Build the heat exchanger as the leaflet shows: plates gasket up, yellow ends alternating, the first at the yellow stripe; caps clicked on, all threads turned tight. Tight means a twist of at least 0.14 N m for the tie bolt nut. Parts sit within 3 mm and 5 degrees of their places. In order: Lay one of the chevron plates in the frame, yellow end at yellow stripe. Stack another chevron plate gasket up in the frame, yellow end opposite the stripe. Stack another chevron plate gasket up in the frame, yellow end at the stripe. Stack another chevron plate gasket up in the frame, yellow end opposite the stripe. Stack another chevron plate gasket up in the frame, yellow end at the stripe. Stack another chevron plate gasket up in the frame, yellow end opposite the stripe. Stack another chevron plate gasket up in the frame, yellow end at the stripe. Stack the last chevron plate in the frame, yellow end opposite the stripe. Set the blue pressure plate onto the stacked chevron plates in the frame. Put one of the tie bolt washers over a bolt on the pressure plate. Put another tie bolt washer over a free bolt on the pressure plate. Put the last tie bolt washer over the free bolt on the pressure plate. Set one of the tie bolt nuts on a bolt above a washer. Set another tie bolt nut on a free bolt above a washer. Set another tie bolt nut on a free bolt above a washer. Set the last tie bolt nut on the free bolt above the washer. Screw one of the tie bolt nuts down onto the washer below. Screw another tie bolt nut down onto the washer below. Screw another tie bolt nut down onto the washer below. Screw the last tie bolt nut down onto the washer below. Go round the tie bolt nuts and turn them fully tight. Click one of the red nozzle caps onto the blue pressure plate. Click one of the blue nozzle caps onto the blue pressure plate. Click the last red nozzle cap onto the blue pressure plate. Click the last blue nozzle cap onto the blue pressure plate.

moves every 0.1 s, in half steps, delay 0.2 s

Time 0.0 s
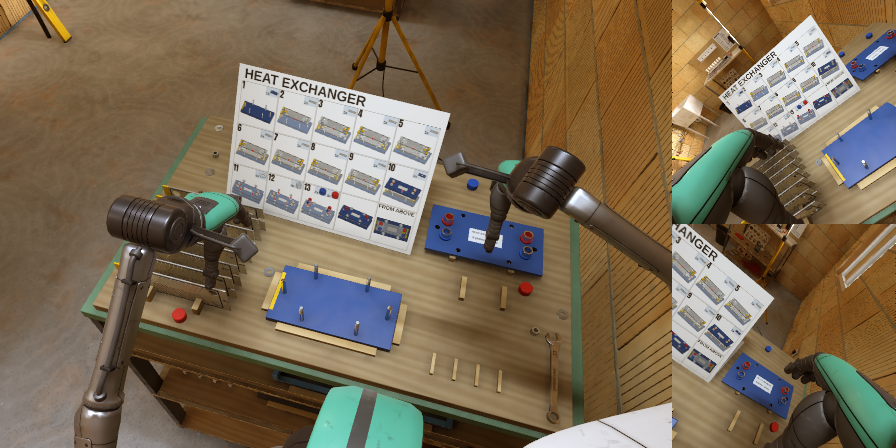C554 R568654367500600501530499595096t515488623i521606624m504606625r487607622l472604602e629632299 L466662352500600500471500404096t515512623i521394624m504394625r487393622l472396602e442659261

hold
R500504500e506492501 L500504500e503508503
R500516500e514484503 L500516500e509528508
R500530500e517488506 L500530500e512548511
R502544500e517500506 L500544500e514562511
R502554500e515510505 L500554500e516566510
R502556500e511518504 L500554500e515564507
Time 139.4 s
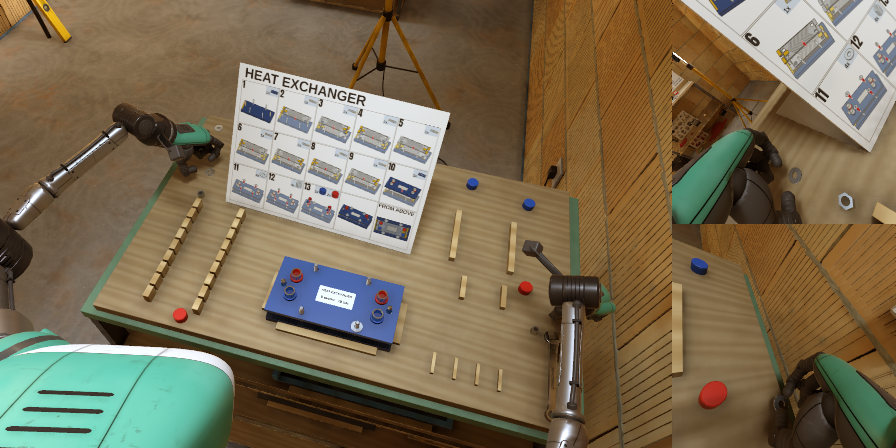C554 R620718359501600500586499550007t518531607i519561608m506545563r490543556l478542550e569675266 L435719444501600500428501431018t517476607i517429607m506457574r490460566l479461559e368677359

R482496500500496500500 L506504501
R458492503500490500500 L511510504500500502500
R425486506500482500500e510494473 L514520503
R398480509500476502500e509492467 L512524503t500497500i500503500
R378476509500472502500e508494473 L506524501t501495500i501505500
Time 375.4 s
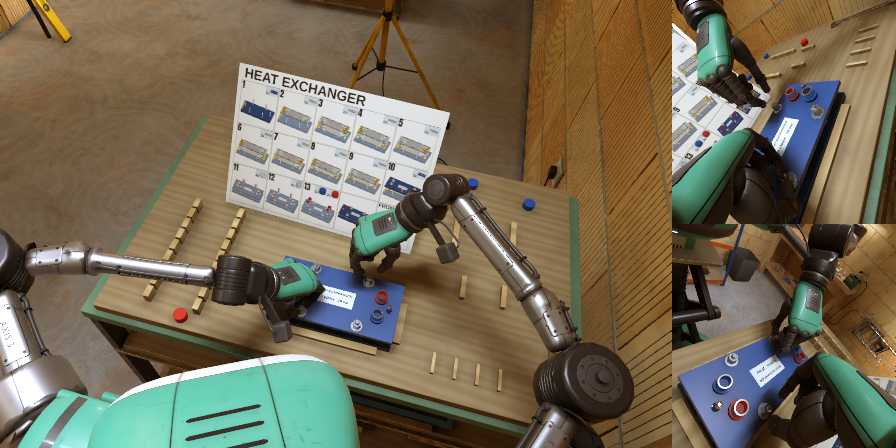C554 R524699369500600501401500487011t515528624i516565625m506543575r490540566l479539560e587664303 L493712352499600501419500442002t520466606i518442609m507455563r490457556l478458551e387655338

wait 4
R502498498
Lt498482489i505520485
hold
hold
R502510498500498500500t500503500i500499500m500500499
R500522498t500508499i500495499m500500498r500500498l500500498
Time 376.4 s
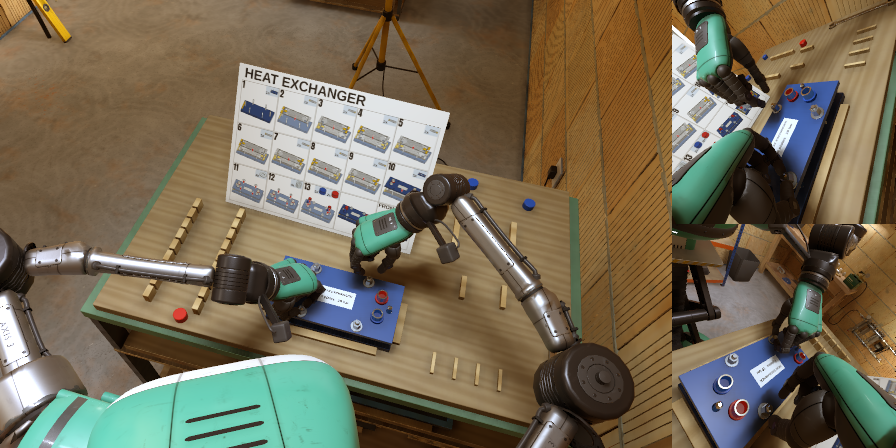C554 R524699369500600501401500487011t515528624i516565625m506543575r490540566l479539560e587663303 L493712352499600501419500442002t520466606i518442608m507455563r490457556l478458551e387655338

R500528500500498500500t500503500i500499500m500500499r500500499l500500499
R500526500t500498500i500501500l501500500
R502520500m500500501r500500501l500500501e500502500
R502516498t500502500i500499500l500500501
Rt500505500i500497500
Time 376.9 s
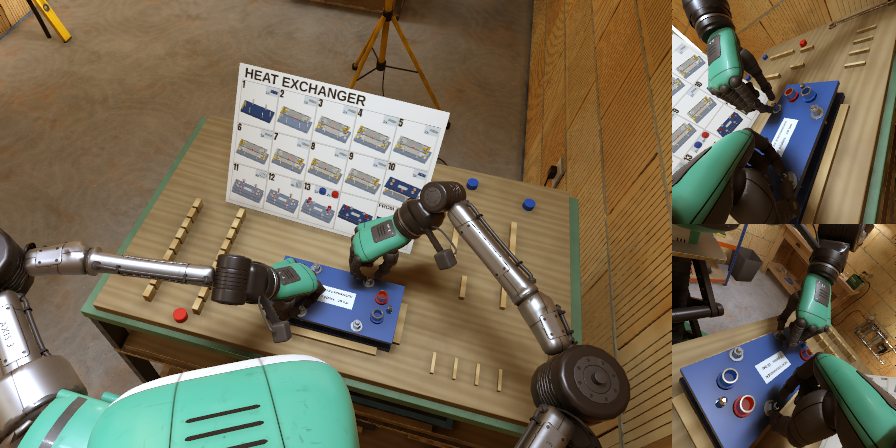C554 R524705369500600500401500485009t515530624i516564625m506543574r490540566l479539559e587666303 L493712352499600501419500442002t520466606i518442608m507455563r490457556l478458551e387655338

R500506498
Rt500504500i500497500
R500500500500502500500t500504500i500497500
R500498500500504500500t500504500i500501500
Rt501512496i502489496m500500499r500500499l500500499
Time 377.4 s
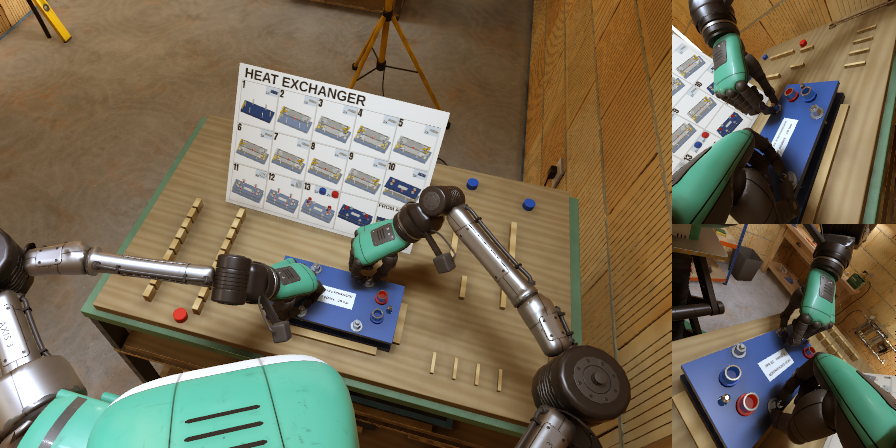C554 R524707369500600501401500486002t515535625i516561625m506543574r490540566l479539560e587666303 L493712352499600501419500442002t520466606i518442608m507455563r490457556l478458551e387655338

R500500498502504500500t503525489i504476490m500500497r500500497l501500497
R500500498502508500500t504534481i506466482
R500498498500516500500m500500497r500500497l501501497
R500498498500524500500t504534482i505467482m500500497r500500497l501500497
R500498500500528500500t505534482m500500497r500500497
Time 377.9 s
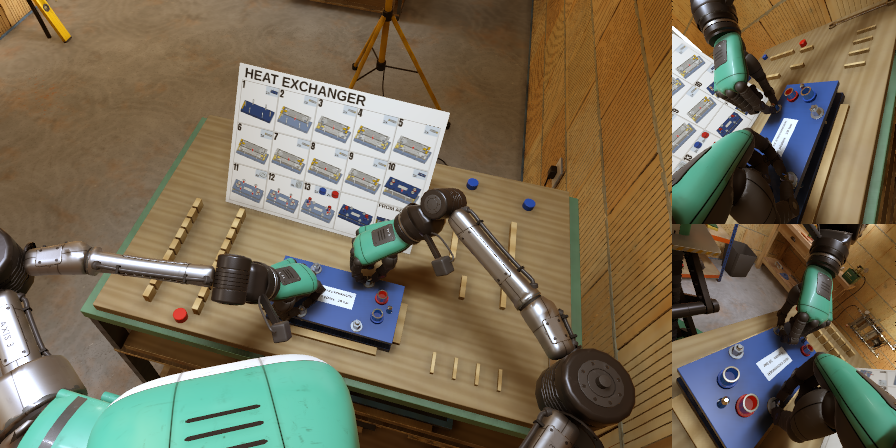C554 R524707369500600501400500491000t515538624i517559625m506543571r490540563l479539557e588666302 L493712352499600501418500442002t519466606i518442608m507455563r490457556l478458551e387655338

R500498500500526500500t506534482m500500497r500500497l500500498 Lt498482489i505521484
R502498500500520500500
R502498500500514500500t508534482m500500497r500501497l500500498
hold
Ri506469483m500500497l500501498
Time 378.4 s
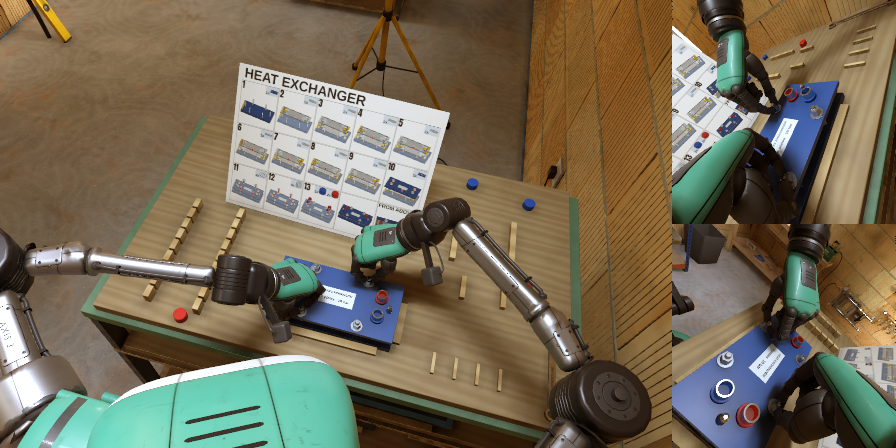C554 R524707369500600501401500513000t512538623i517558624m506544567r491540559l479540553e592666298 L493712352499600501419500442002t519466606i518442608m507455563r490457556l478458551e387655338

Rt510534482m500501497r499501498
hold
R502498502502502500500
R502498502502510500500m500501499r500502499l500501499e506490493 L500500498500504502500
R502500502500518500500 L500500498500508502500
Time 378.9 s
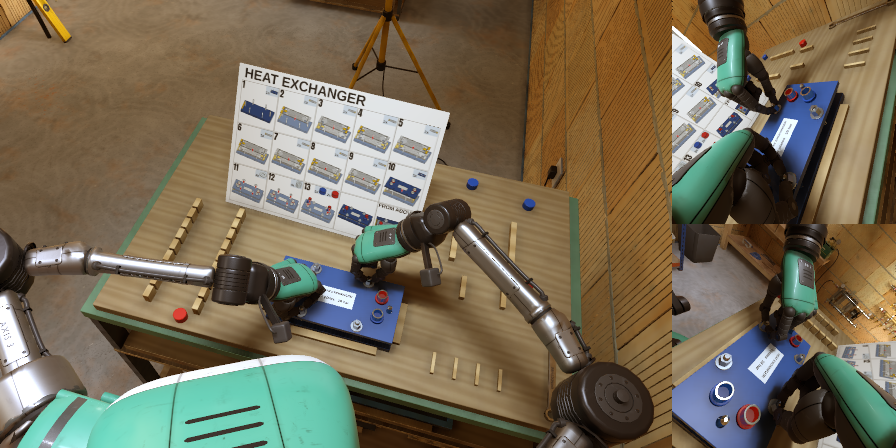C554 R524707369500600501401500515000t512537624i516558624m506545563r490542556l479541551e592666298 L493712351499600501419500442002t518465606i518442608m507455563r490457556l478458551e387655338

R502500502500524500500 L500500498500508500500
R503498503500524500500 L500500498500508500500
R503498503500522498500t512535482 L501500496500508500500
R503498503500520498500 L501500496500508500500
R503498503502514500500
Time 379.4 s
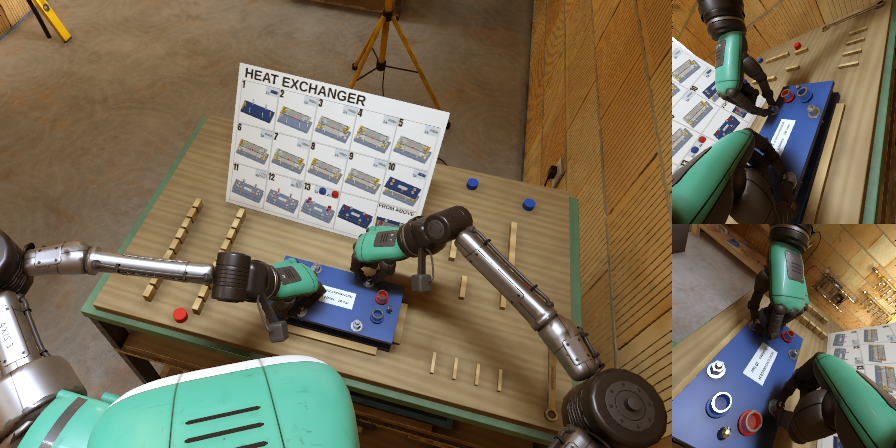C554 R524707369500600500405500532000t511538623i516558624m506545562r490543556l478542551e595664295 L493712352499600501415500447002t518465606i518442608m507455563r490457556l478458551e387655338

hold
Rt514535481i506470484
hold
hold
R503498503500504498500 L501500496500504500500
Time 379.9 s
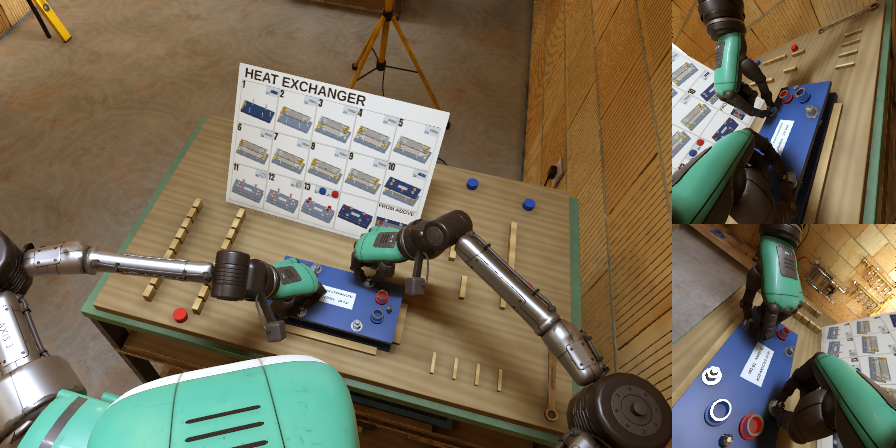C554 R524707369500600501407499537000t510538623i517558624m506545562r490543556l478542551e595664293 L493712351499600501414500448002t518465606i518442608m507455563r490457556l478458551e386655338

R503498503500506498500t515535481 L501500496500506500500
R503498503500506500500 L501500496500508500500
R503498503500506500500 L501500496498508500500
R503500503502508500500 L501500496498508500500
R503498503502508498500t516535481 L501500496500508500500
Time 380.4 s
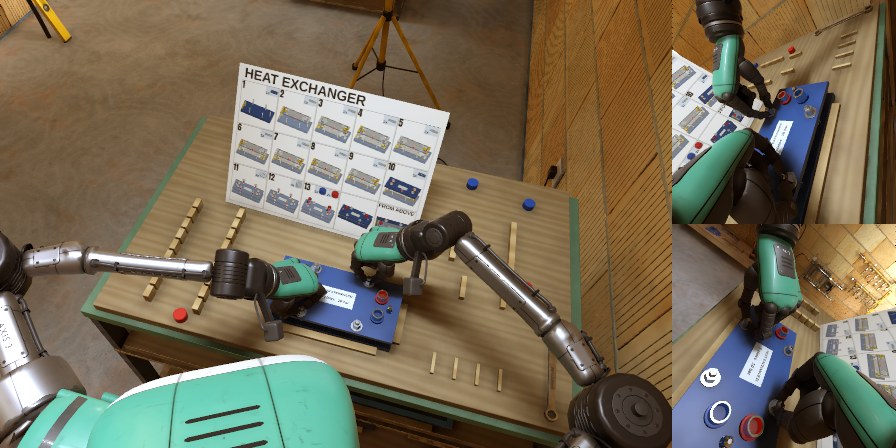C554 R524707369500600500408500540000t511538623i517558624m506545562r490543556l478542551e596663293 L493712351499600501413500451002t518465606i518442608m507455563r490457556l478458551e386655338

R503498503500506498500 L501500496500508502500
R503500503500506500500 L501500496500508502500
R503500503500508500500t517535480 L501500496500508500500
R503498503500508500500 L501500496500508500500
R503498503500508498500 L501500496500508500500
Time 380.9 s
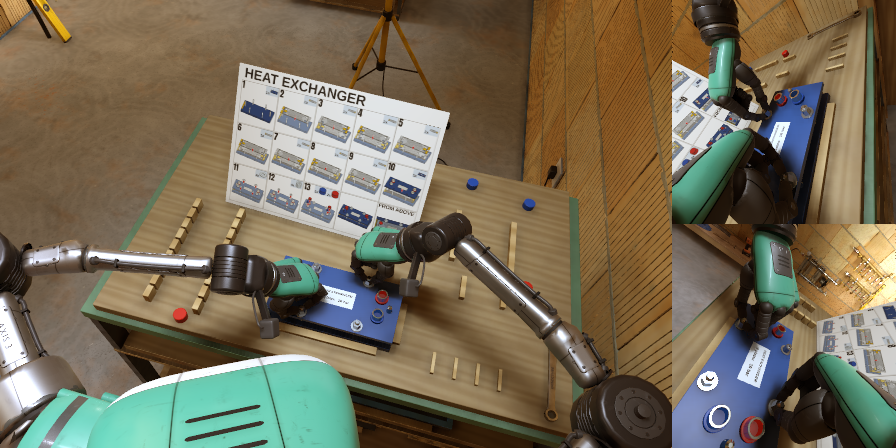C554 R524707369500600501411500546000t512537623i517558624m506545562r490543556l478542551e596663292 L493712352499600501410499457002t518465606i518442608m507455563r490457556l478458551e386656338

R502500502500508498500 L501500496500508500500
R502500500500506500500 L501500496500508500500
R500498498500506500500 L501500496500508500500
R500498498500506500500t508535481i507470485 L501500496500508500500
R498500498500506500500 L501500496500508500500
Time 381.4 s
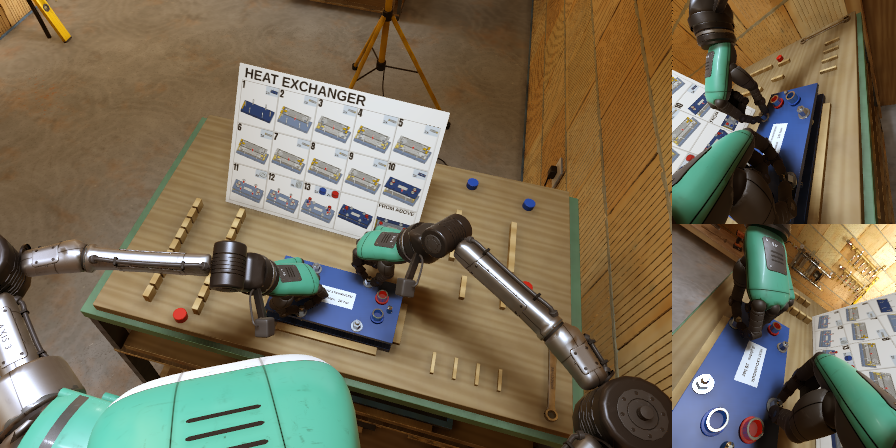C554 R525707369500600501414500551000t520537624i516559624m506545562r490543556l478542551e597662292 L493712352499600501407500463002t517465606i518442608m507455563r490457556l478458551e385656337

hold
Rt506535481i507470484
R498498498500502500500
hold
Rt505534482
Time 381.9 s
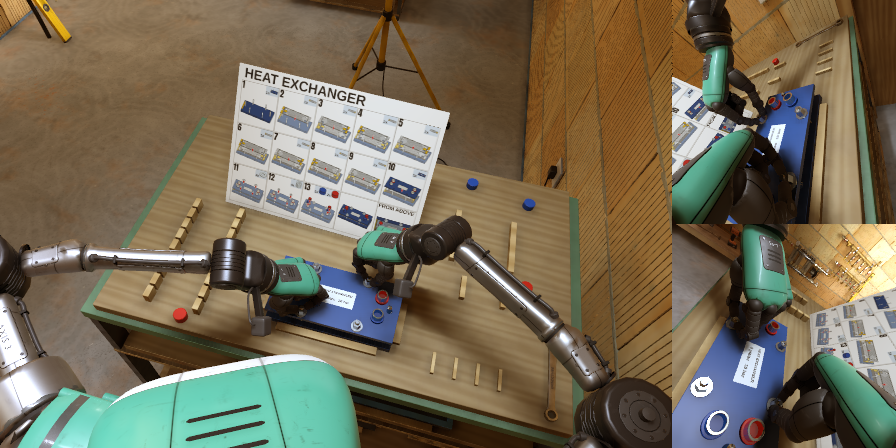C554 R525707369500600501415500553000t520537624i516559625m506545562r490543556l478542551e597662291 L493712351499600501406500466002t517465606i518442608m507455563r490457556l478458551e385656337

hold
hold
hold
hold
Rt504534482i507469484
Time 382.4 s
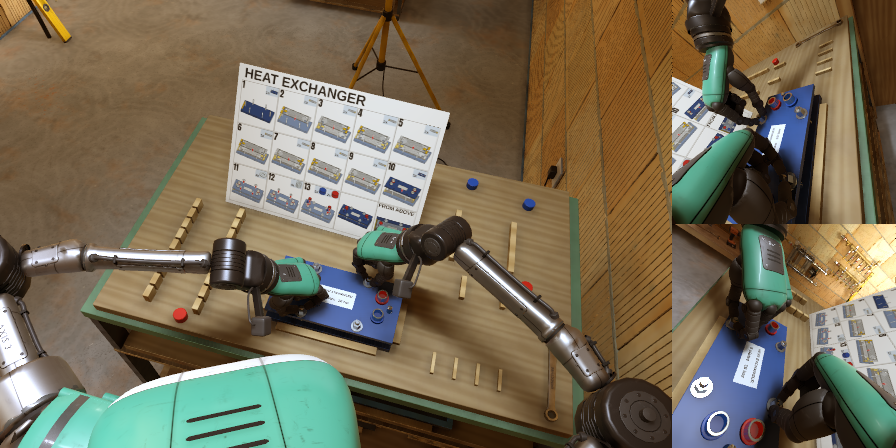C554 R525707369500600501415500553000t520537624i516559625m506545562r490543556l478542551e597662291 L493712351499600501406500466002t517465606i518442608m507455563r490457556l478458551e385656337

hold
hold
R498500498500496500500t501520492i503482493 L498500498500504500500
R498500498500492500500t500502499i500498499 L498502498500508500500
R498500498500490500500t500499500i500501500 L500502498500510500500
R498498498500486500500t501499500i500501500 L500502498500510502500
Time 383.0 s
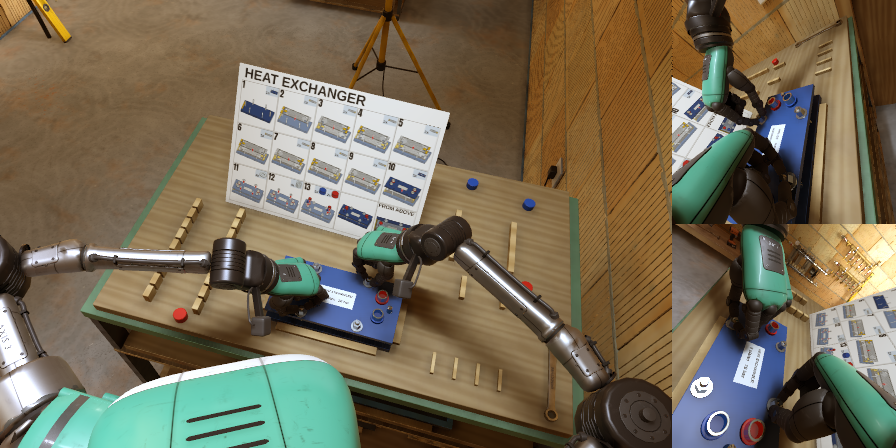C554 R525707369500600501414499551000t520537624i516559625m506545562r490543556l478542551e597663292 L493712351499600501405500468002t517465606i518442608m507455563r490457556l478458551e385656337

R498494498500484500500t501499500i500501500e494496507 L500502498500510502500e502494502
R500490498500482500500t501498500i500502500 L500502498500510500500
R502482500500476500500t500496500i500504500 L498502498500510500500
R502480502500470500500t500497500i500503500 L498502498500512500500
R500476502500464500500t498496500m500500502r500499502l500499501 L500502498500512500500
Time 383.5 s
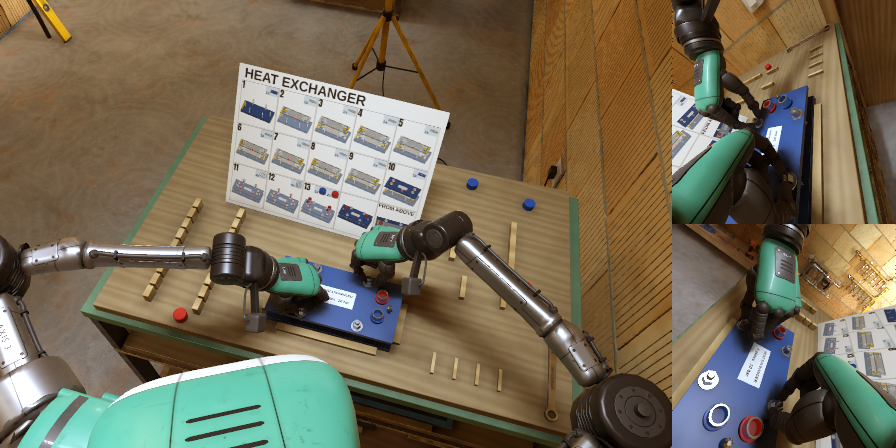C554 R524705369500600501408500539005t520534624i516562625m506545562r490543556l478542551e595663294 L493712352499600501403500475002t517465606i518442608m507455563r490457556l478458551e385656337

R500476500500464500500t497497500i499500500m500498507r500498506l500498505 L501502496500510500500
R500478500500466500500t496498500m500499508r500498504l500499504 L501502496500510502500
R500484500500472500500m500497506r500498507l501499506 L501502496500510502500
R500492498500482500500m500499504 L499502496500508500500
R500496498t499499500m500499503r500499505l501499504
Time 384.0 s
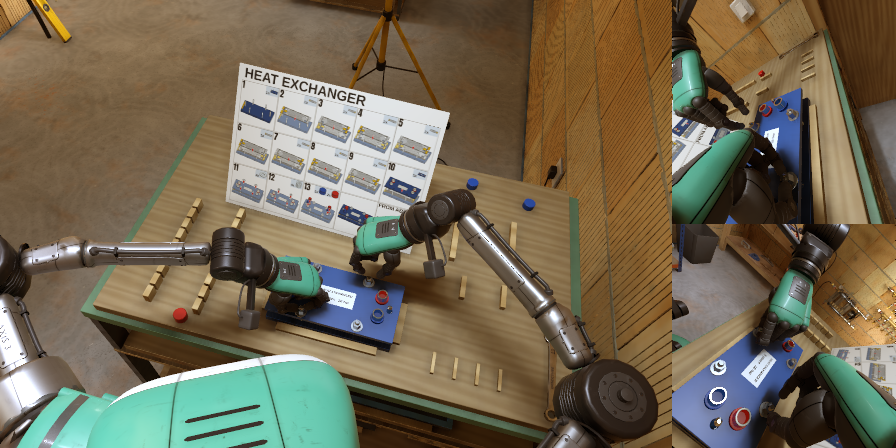C554 R524700369500600501400500509010t517529624i515565625m507544569r490541560l478540555e591663299 L493712352499600501401500484002t517466606i518442608m507455563r490457556l478458551e385657338

Rm500501503r500500502l500500502
hold
Ri500500501
Rt499496501i499506501
Rt499484502i499519502
Rt499470501i499530500
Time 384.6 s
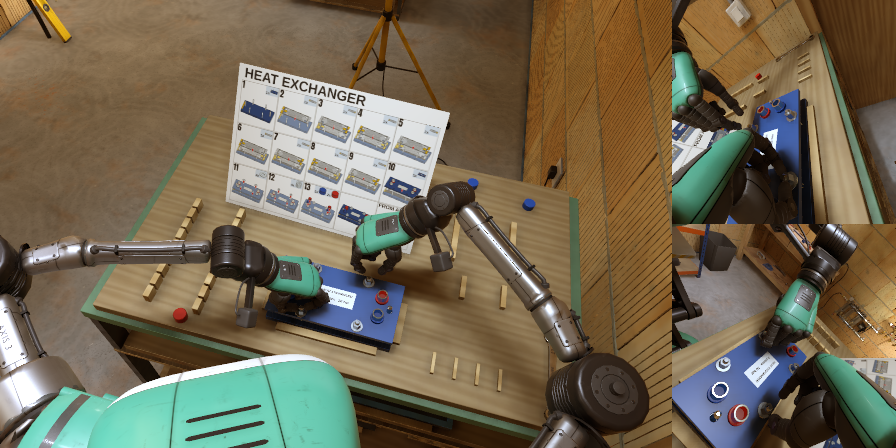C554 R525699369500600501400500503011t516528624i515565626m507543574r490540566l478539559e590663300 L493712352500600501401500486002t517466606i518442608m507455563r490457556l478458551e385657337

Rt500468499i500530498
Rt500474497i501523496
hold
Ri501505499
hold
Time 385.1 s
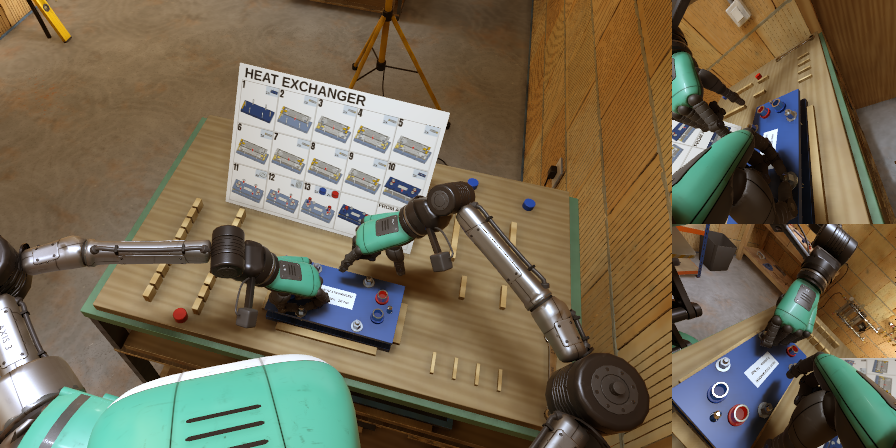C554 R525699369500600501400500504067t515491624i514603624m507543574r490540566l478539559e590663300 L493712352500600501401500486002t517466606i518442608m507455563r490457556l478458551e385657337

Rt501500500i500494502
R500500500500496500500t501506502i500488502
R500500502500488500500t500512501i500488501
R498498502500484500500t500515500i500492499e487494514
R498498502500484500500i500496498
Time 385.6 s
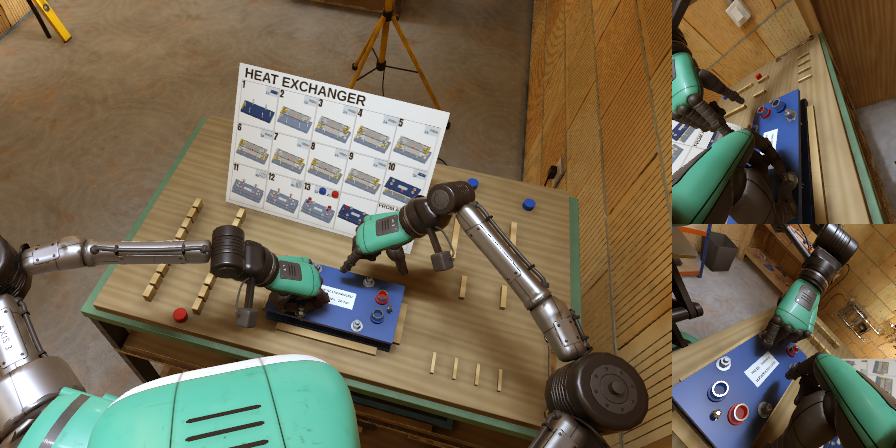C554 R525699369500600501400500500060t515494625i515594627m507543574r490540566l478539559e589663301 L493712352500600501401500486002t517466606i518442608m507455563r490457556l478458551e385657337

R498498500500484500500t500508494i500494490
R498498498500482500500t500509488i500489483
R498498498500482500500t501511484i501489484
R500500498500484500500t501510488i501490491
R498502498500484500500t501511493i502490497
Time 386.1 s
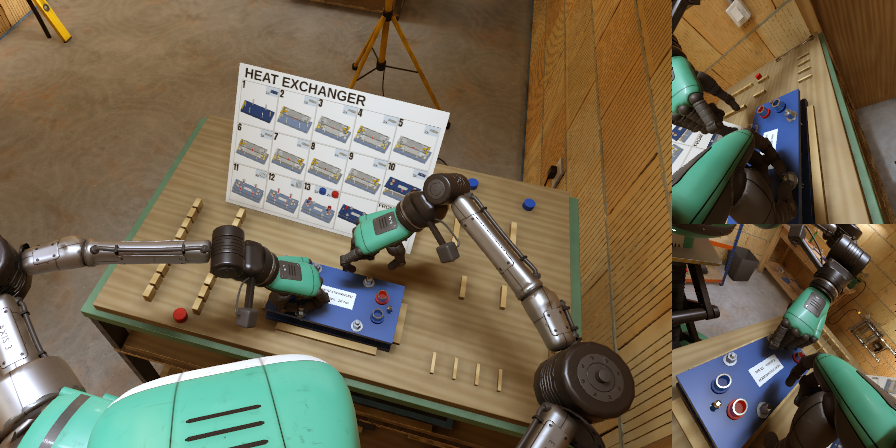C554 R524699370500600501401500484033t516512613i515579610m507543574r490540566l478539559e586663304 L493712352500600501401500486002t517466606i518442608m507455563r490457556l478458551e385657337

R500502498500482500500t501510497i502489499
R500502500500482500500t501510499i501495500
R500502500500484500500t501506500i500498500
R498502498500484500500t500501499i501495498m500500499r500500499l501500499
R498502498500482500500t499495500i500498500m500500501r500500501l501500500 Lt500482490i505521483
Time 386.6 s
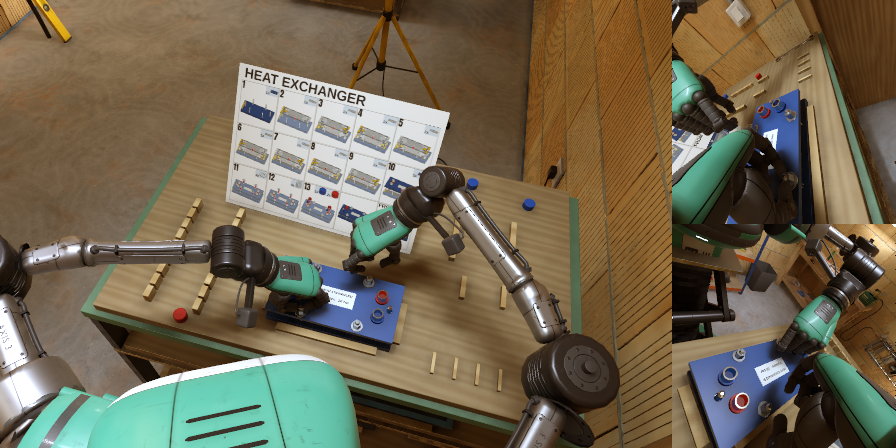C554 R524700370500600501404500471014t517526606i518567608m507543574r490540566l478539559e583664306 L493712352500600501401500486002t517466606i518442608m507455563r490457556l478458551e385657337

R498502498500482500500t500499500
R500502498500484500500t500502500i500498500m500500501r499500500
R500502498500490500500t501511497i501491496m500500497r500500497l500500498
R500504500t500502500i500501500m499500500r500500499l500500501
R500506498t500500501r500500501l500500501
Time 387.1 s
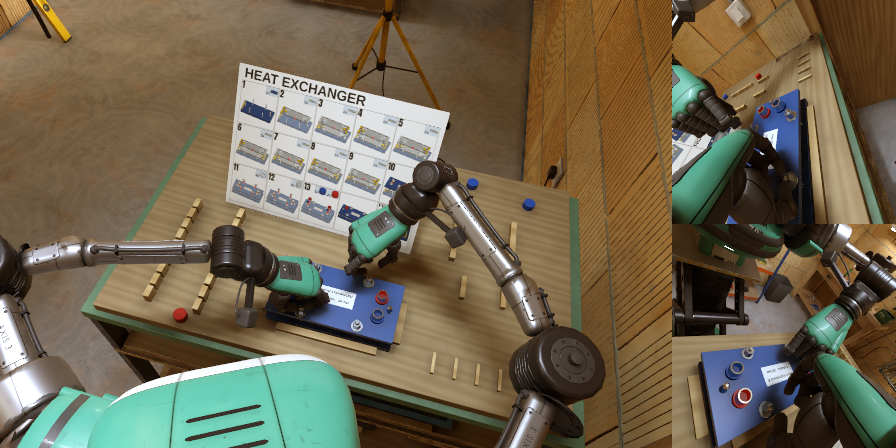C554 R524701369499600500410500456009t517529606i518562606m507543574r490540565l479539559e580665309 L493712352500600501401500486002t517466606i518442608m507455563r490457556l478458551e385657337

R500508498
R500508498e502496498
R498510498
R500510498
R500510498
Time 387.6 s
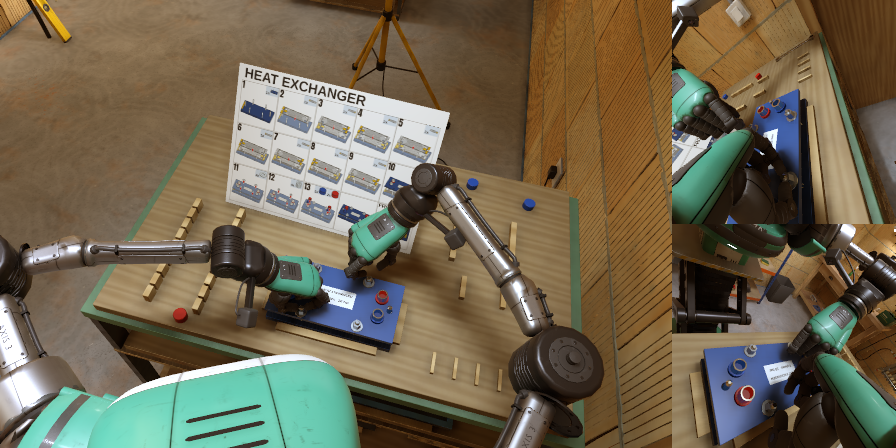C554 R524703369499600500410500456010t517529607i518565607m506543574r490540566l479539560e580665309 L493712352500600501401500486002t517466606i518442608m507455563r490457556l478458551e385657337

R500510498
R498512498
R500512498
R500512498
R500512500
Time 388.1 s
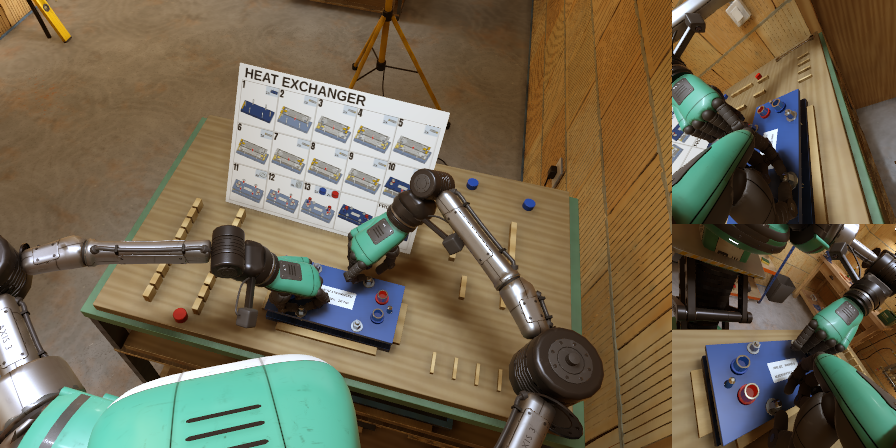C554 R524707369499600500410500456010t517529607i518565607m506543574r490540566l479539560e580666309 L493712352500600501401500486002t517466606i518442608m507455563r490457556l478458551e385657337

R500512500
R500510498
R500508498
R498506498
R498506498
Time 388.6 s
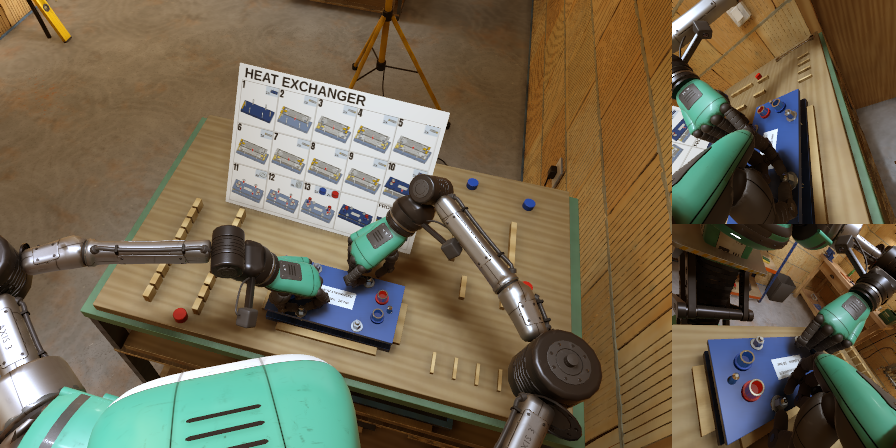C554 R524710369499600500410500456010t517529607i518565607m506543574r490540566l479539560e580668309 L493712352500600501401500486002t517466606i518442608m507455563r490457556l478458551e385657337

R500504498
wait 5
R498498498
hold
hold
L500498498500500500500
hold
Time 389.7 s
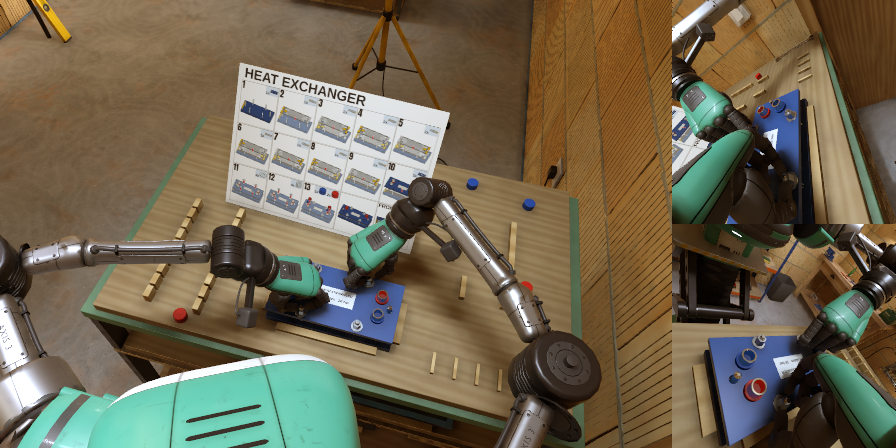C554 R524711369499600500410500456010t517529607i518565607m506543574r490540566l479539560e580668309 L493712352500600501401500485002t517466606i518442608m507455563r490457556l478458551e385657337

hold
hold
hold
L500498498500500500500
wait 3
R498500500502502498500t500505500i500496501 L498500498500494500500t500489495i503514491
R498500500502504498500 L499502496500486502500t500498499i501503499
R500498500500504500500i500495500 L499502496500480502500t500501500i500499500
R500498500500504500500i500494500 L499502496500476502500t501502500i500498500
Rt500501500 L498502498500476500500t500503501i499498500
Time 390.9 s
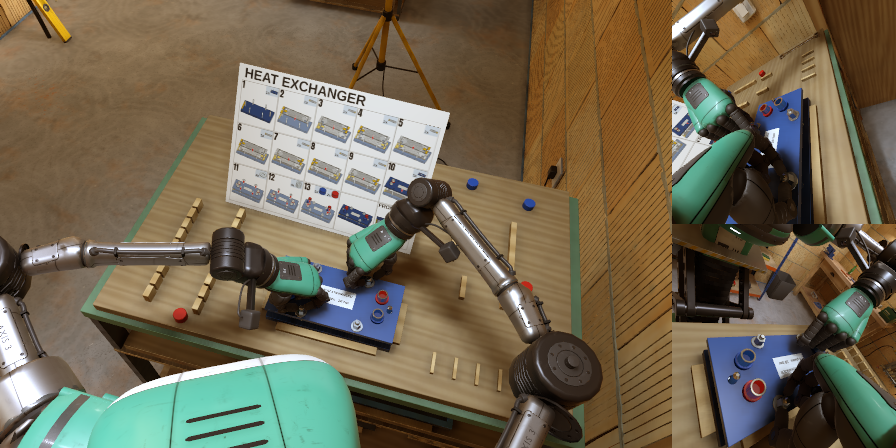C554 R524711369500600501409501457006t517532607i518563608m506543574r490540566l479539560e581668309 L493712352500600501402500480002t517466606i518442609m507455563r490457556l478458551e385657337

R500500498500504500500t500501500i500500499 L500502498500480500500t500503500i499498500
R502500500500504500500t501501498i501496497 L500500500500488500500t500505500i499494499m500501503r500502502l500501501
R502500500500506500500t501509494i502488493m501500498r500500498l500500498 Lt500502500m500502507r500501504l500501503
R500500500500516500500t502515490i504482489m501500497r500500497 Li500497499m500502507r500503505l501502506
R502498500500524500500t502517490i504480488m500500497l501500497 Lt501500500m500501507r500501506l500500504
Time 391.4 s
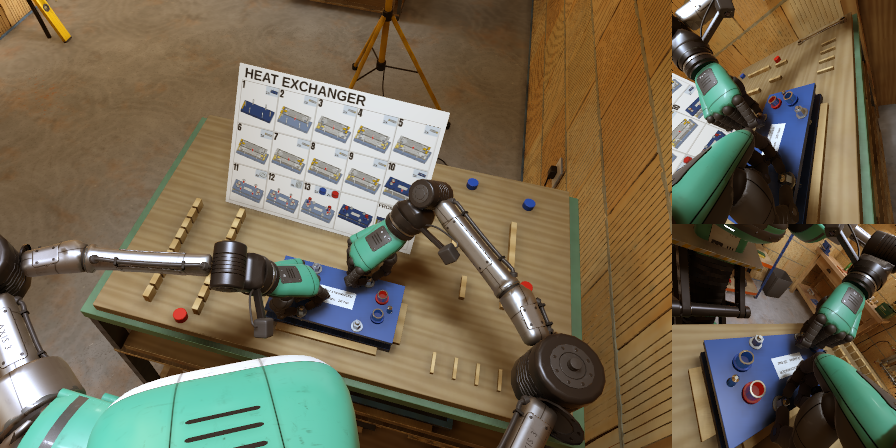C554 R524711369500600501408501461002t518535606i518560608m506543574r490540566l479539560e582668308 L493712351499600501407499463010t517471606i518436608m507455564r490458557l478459551e385656337

R502498500500526500500t503518490m500500497r500500497 Lm500500505r500500504l500501502
R502500500500524500500i504480487m500500497r500500497l501501497 Lr500500504l500500502
R502500500500520500500m500500497r500500497 Lr500500502
R502500500500514500500t504519488m500500497r500500497l500500498 Lr500500502
Rm500500497r500501497l500500498 Ll500500502
